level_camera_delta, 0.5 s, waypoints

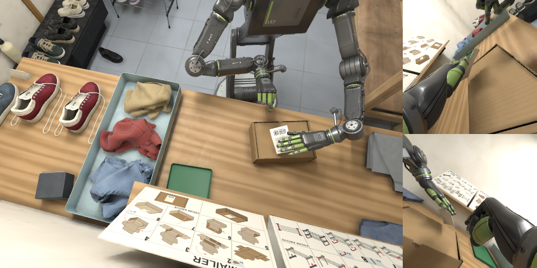R 282 884 435, 5 56 -83, 3 -83 -55, 0, tips 21 44 81, 17 47 124, 6 43 74, -10 40 66, -22 39 60. L 401 955 290, -31 94 -14, 95 32 6, 27, tips 52 -105 74, 26 -141 100, 5 -153 102, -18 -145 97, -40 -123 85. Base. Camera 1078, -1 94 34, 100 1 0

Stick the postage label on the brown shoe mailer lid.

R503501499506494501500t500500500i500501500m500500500r500500500l500500500 L495507503500500500501t499500500i501497496m500500500r500500500l500500500
